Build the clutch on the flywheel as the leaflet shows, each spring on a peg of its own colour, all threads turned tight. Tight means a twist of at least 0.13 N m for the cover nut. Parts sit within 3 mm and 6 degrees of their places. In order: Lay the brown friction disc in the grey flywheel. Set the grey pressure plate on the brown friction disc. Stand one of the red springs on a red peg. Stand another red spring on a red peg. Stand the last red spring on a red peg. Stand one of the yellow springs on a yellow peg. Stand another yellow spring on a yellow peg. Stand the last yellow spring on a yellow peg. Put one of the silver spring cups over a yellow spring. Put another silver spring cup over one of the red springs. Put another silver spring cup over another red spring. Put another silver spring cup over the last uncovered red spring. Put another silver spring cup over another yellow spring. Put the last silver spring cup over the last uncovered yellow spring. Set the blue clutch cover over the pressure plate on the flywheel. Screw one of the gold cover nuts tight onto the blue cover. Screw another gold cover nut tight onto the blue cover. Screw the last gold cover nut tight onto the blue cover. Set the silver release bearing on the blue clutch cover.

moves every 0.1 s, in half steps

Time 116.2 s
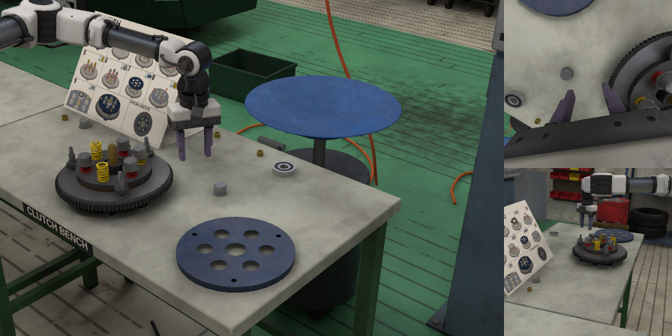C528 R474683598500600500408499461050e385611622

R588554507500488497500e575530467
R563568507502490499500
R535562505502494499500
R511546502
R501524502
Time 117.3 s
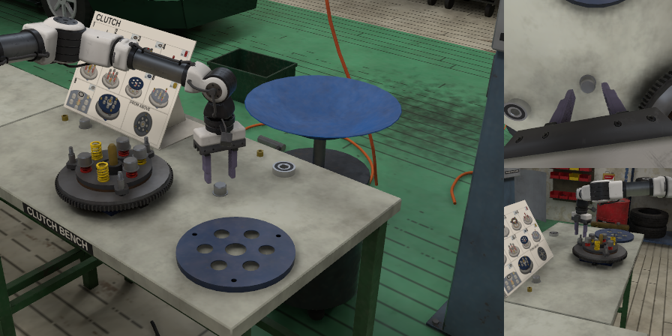C528 R485697599500600500410500456050e398620615

R500516500
R500528500
R500536500
R500532500
R498522501
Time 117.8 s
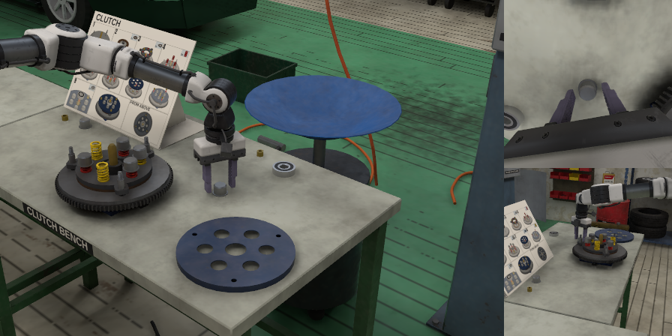C528 R485704599500600500410500456050e399624614

R498510501
Re503494500
hold
R502498499500500500471
hold
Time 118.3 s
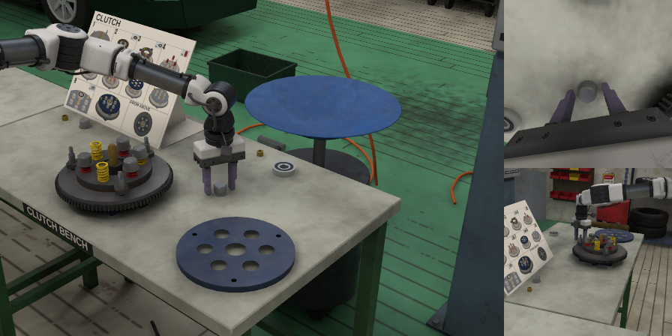C528 R485705599500600500410500456050e399623614

R500500500
hold
hold
hold
hold
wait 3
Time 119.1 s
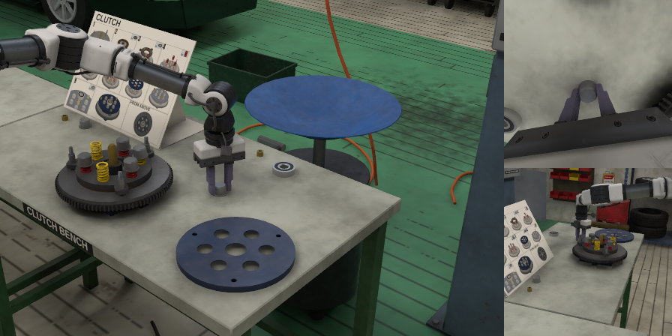C528 R485705599500600500410500456030e399623614

R500488500
R500470500
R500442500
R494420499
R471414494e469450522
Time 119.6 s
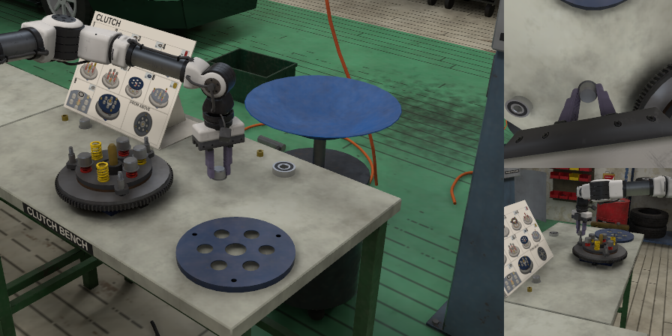C528 R484692599501600500410501456030e398619616

R445422488e449454528
R422436484498500501500e436464530
R413448481e427470529
R405458479
R402464479e420476522
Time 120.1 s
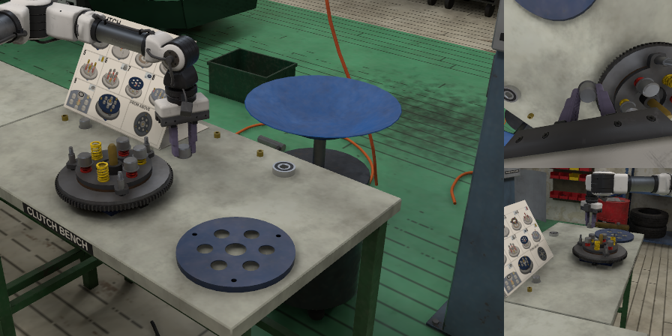C528 R462677594501600500410501456030e380609623

R401468477e419476518
R401470477
R401470477
R401472477e413478505
R401476477
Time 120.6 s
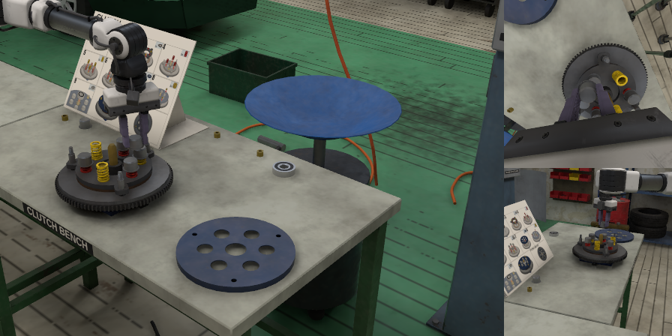C528 R437669588501600500410501456030e358603627

R401484477
R417508480
R441532485
R470540492
R489534498e496512498
